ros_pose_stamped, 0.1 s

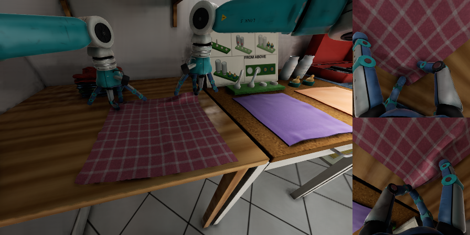R 557 -173 802, 5 0 -100, 100 -4 5, 0, tips 0 -7 121, 75 0 122, 0 4 119, -82 0 120. L 577 116 772, 0 0 -100, -100 5 0, 37, tips 0 25 123, 96 0 109, 0 -25 122, -96 0 109. Base. Head -11 37. Camera 163 -17 996, 78 -16 -61, -20 -98 0
right_pose: {position: {x: 0.5568, y: -0.1735, z: 0.8021}, orientation: {x: 0.721, y: 0.693, z: 0.018, w: 0.017}}
right_gripper: {position: 0.0000}
right_thumb: {thumb_x: 0.0000, thumb_y: -0.0071, thumb_z: 0.1209}
right_index: {index_x: 0.0754, index_y: 0.0000, index_z: 0.1217}
right_middle: {middle_x: 0.0000, middle_y: 0.0043, middle_z: 0.1189}
right_ring: {ring_x: -0.0818, ring_y: 0.0000, ring_z: 0.1196}
left_pose: {position: {x: 0.5768, y: 0.1163, z: 0.7722}, orientation: {x: 0.690, y: -0.724, z: 0.001, w: 0.001}}
left_gripper: {position: 0.0367}
left_thumb: {thumb_x: 0.0000, thumb_y: 0.0248, thumb_z: 0.1227}
left_index: {index_x: 0.0959, index_y: 0.0000, index_z: 0.1089}
left_middle: {middle_x: 0.0000, middle_y: -0.0253, middle_z: 0.1224}
left_ring: {ring_x: -0.0959, ring_y: 0.0000, ring_z: 0.1087}
base: {forward: 0.0000, left: 0.0000, turn_left: 0.000}
head: {pan: -0.200, tilt: 0.649}

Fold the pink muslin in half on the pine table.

right_pose: {position: {x: 0.5569, y: -0.1733, z: 0.8021}, orientation: {x: 0.721, y: 0.693, z: 0.018, w: 0.017}}
right_thumb: {thumb_x: 0.0000, thumb_y: 0.0011, thumb_z: 0.1160}
right_index: {index_x: 0.0752, index_y: 0.0000, index_z: 0.1218}
right_middle: {middle_x: 0.0000, middle_y: -0.0064, middle_z: 0.1119}
right_ring: {ring_x: -0.0849, ring_y: 0.0000, ring_z: 0.1172}
left_pose: {position: {x: 0.5737, y: 0.1171, z: 0.7696}, orientation: {x: 0.690, y: -0.724, z: 0.000, w: 0.002}}
left_gripper: {position: 0.0271}
left_thumb: {thumb_x: 0.0000, thumb_y: 0.0215, thumb_z: 0.1213}
left_index: {index_x: 0.0910, index_y: 0.0000, index_z: 0.1127}
left_middle: {middle_x: 0.0000, middle_y: -0.0196, middle_z: 0.1208}
left_ring: {ring_x: -0.0911, ring_y: 0.0000, ring_z: 0.1124}
base: {forward: 0.0001, left: 0.0000, turn_left: 0.000}
